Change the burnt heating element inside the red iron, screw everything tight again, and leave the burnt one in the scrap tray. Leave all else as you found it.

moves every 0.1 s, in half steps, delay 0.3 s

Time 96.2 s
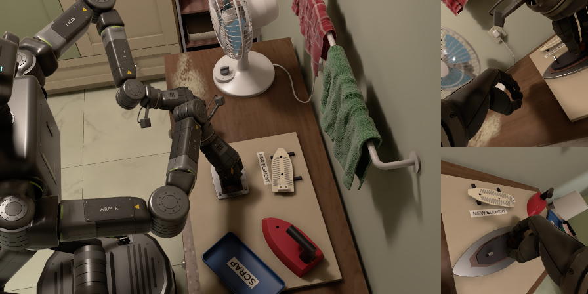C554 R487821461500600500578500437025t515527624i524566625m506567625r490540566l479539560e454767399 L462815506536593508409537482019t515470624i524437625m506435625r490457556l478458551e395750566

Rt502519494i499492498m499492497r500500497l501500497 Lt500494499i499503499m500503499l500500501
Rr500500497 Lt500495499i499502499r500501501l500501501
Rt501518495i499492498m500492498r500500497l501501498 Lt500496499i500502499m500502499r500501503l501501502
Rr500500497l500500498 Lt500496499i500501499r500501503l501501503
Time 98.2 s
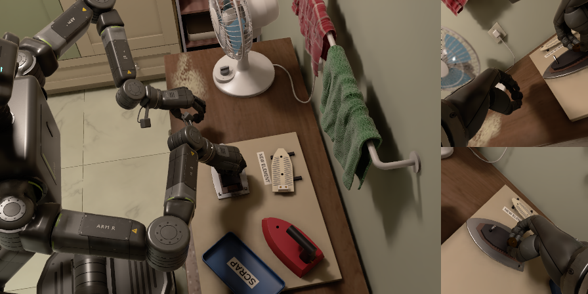C554 R487821461500600500598500519018t516530624i524563625m506563624r490542556l478542551e456763377 L462815506536593508409537482019t515470624i523437626m506435625r490457556l478459551e394751567

R500498496500422500500t500509497i500497499m500496499 Lr500501502
R498498497500406500500t500508498m501497499e494478448 Lt500496499i500501499l500500501
R498500497500408500500t500507498i500497499e497466463 Lt500497499r500501501l500500501
R499500498500416500500t500506499i499497500m500497499 Lm500501499r500501502l500501502
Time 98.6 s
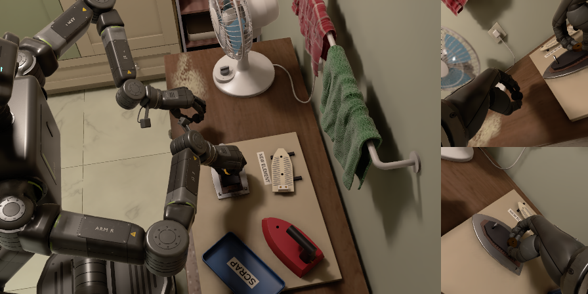C554 R487821461500600499591500542019t514530624i523563625m506564625r490543556l478542551e456761374 L462815506536593508409537482020t515471624i524436626m506435625r490458560l479460554e395751567

R499498498501422502500t500505499i499498500 Lt500493499i499503499m500503499r500500501
R499498498503424501500m500497499r500500501 Lt501489497i499505498m500505498r500499499l501500499
R499500498502426499500 Lt502483495i499508498m500508497r500499497l501499498
R499500498500424500500m500498499l500500501e499544523 Ll501499498
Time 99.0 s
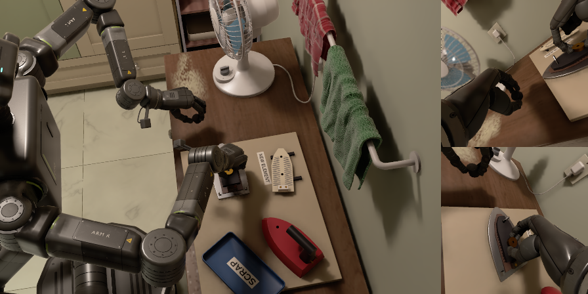C554 R487821461500600498550501587020t514529624i524564625m506564625r490543556l478542551e455756366 L462815506536593508409537482021t515471624i524436625m506435625r490459561l478460556e394751567

R499500498500414500500t500505499r500500501e498560542 Lt501485496r500499497l500499498
R499500498500410500500 Lt501487497m500507498l500499498
R497500499500416500500m500498500 Lt501489497i499506498m500506498r500499498
R497500499500434500500t500503500i500498500 Lt501491498i499505499m500505499l500499498
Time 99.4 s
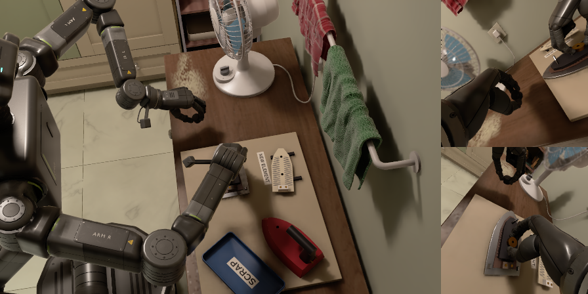C554 R487821461500600499501501600020t515529624i523564625m506564624r490543557l478542552e455760368 L462815506536593508409537482018t515469624i524437625m506435625r490458559l479459554e394751567

R499498498500460500500t500501500i500499500m500499500 Lt501493498i499503499m500504499r499499499
R499498498499492498500t500499500i500501500m500501500 Lt500495499m500503499r499500500
R499496498499530498500i500502500m500502500 Lt500496499i499502499r500501501l500501501
R498496497499560498500t500498500i500503500m500503500 Lt500497499m500502499r500501502l501501503
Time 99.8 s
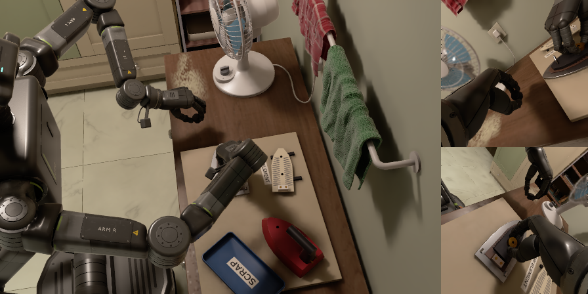C554 R487821461500600500451500587021t515528624i523564625m506564625r490543557l478542552e455766380 L462815506536593508409537482019t515470624i524437625m507435625r490457557l478458551e394751567

R500494496502578499500t500498500i500503500m500503500e496482431 Lr500501503l501501503
R499494498502584499500t500496500i500505500m500505500r500499502l500500501 Lt501494499
R499494498502584499500t500496500r500498503l501499504 Lt501490498i499504500m500504499
R496496500500582500500i500503500r500499503l500499503e496480468 Lt501486496i499506499m500506498r500499498l500500499
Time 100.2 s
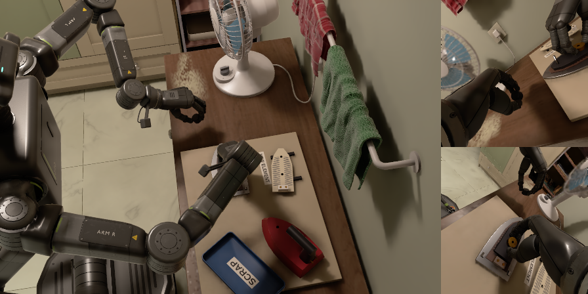C554 R487821461500600499473501596025t515527624i523567625m506567625r490543557l478542552e455766376 L462815506536593508409537482020t515471624i524437625m507435625r490458558l478459553e394751567

R497496499501580502500r500497504l501498505 Lt501488497l500499498
R497498499501582502500r500498504l501498503 Lt501492498i499504499m500504499r500499497
R499498498502586499500m500501500l501499503 Lt501495499
R498498501502590499500r500500502l500500502 Lt500496499i500502499m500502499r500501500
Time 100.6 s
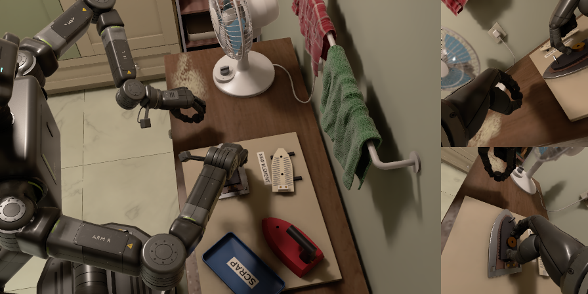C554 R487820461500600499529501596033t515523624i524571625m506571625r490541561l478540555e454761366 L462815506536593508409537482019t515470624i524436626m507435625r490458559l478459553e394751567

R500498500500600500500 Lt500497499r500501502l501501502
R500498500500608500500r500501501 Lt500497499r500501503
R500496500500612500500r500501501e508520583 Lt500496499r500501503l501501503
R500498500499612498500 Lt501492498i499503499m499503499
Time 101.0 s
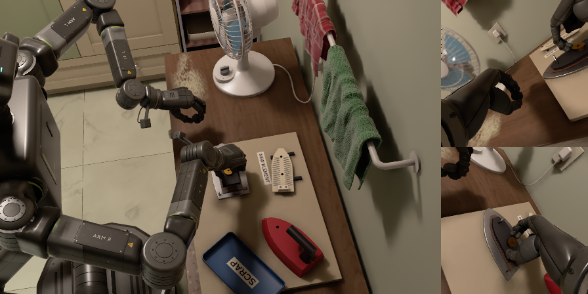C554 R487821461499600499578501563034t515522624i523571625m506572625r490539565l479539559e454761367 L462815506536593508409537482020t515471624i524436626m507435625r490458557l478458552e394751567

R499500498499612498500 Lt501488497i499505499m499505499r500499499l500500499
R497502499500604500500t500505500i500495500m500496500e492520596 Lt501488497m500505498r500499497
R496500497498592501500 Li499506499m500506498l500500498
R496500497498570501500t500505500i500495500m500496500e492500567 Lt501491497i499505498m500505498r500499497l500499498
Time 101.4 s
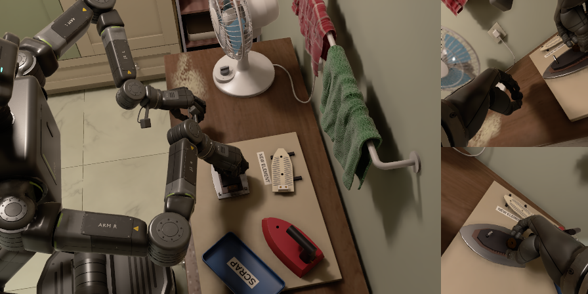C554 R487820461500600500600500491034t515522624i523571625m506572625r490540566l478539560e455766381 L462815506536593508409537482019t515470624i524437625m506435625r490459561l479460555e395751567

R498500497498538501500t500504500i500496500m500496500 Lt500492498i499504499m500504499
Rt500501500i500499500m500499500 Lt500494499i500503499m500503499
Rt500505498i500497499m500498499r500500499l500500499 Lt500492498i500504499m500504498
R498498497500488500500t501506498r500500497l501500497e504490491
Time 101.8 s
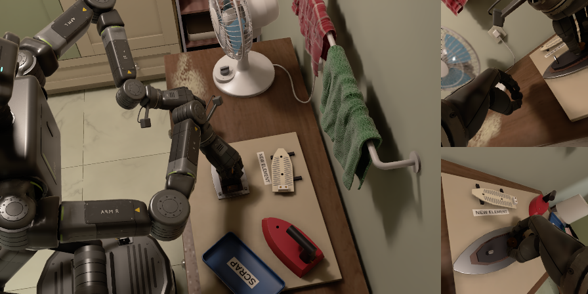C554 R487821461500600500579500439024t515527624i523566626m506568625r490540566l479539560e454769398 L462815506536593508409537481019t515470624i524437625m506436625r490458557l478459552e395751567

R499498498500464500500t501507498i500497499m500498499 Lt501493498i499503499m500503499
R499498498500436500500t500506499m500499500r500500497l501500497e512476443 Lr500500501
R498498497500410500500r500500497 Lm500504499
R500498496500396500500l500500498 Lt501491498i499505499m500505499
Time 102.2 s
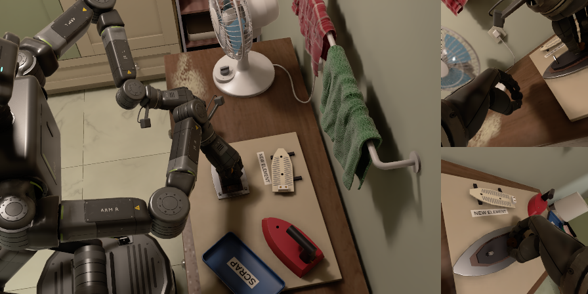C554 R487821461499600500581500441021t515529624i524564625m506565624r490540564l479539558e454768399 L462815506536593508409537482019t515470624i524437625m506435625r490457556l478459552e395751567

R500498496500390500500t499505499m500498500r500501498l500501498 Lt501489497m500506498r499500499
R500498496500388500500
R500498496500388500500r499501498l500501499 Lt500491498m500504498l500500499
R500498496503392501500l500501499 Lt500493499i499504499
